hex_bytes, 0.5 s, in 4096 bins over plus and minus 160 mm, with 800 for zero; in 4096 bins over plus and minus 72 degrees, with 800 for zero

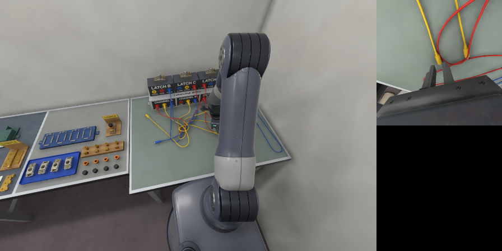R 174 705 467, 23 97 -8, 32 0 95, 18. Base. Camera 753, 0 82 58, 100 0 0

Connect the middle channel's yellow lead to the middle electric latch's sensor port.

85A7F896080185E810D55800800800
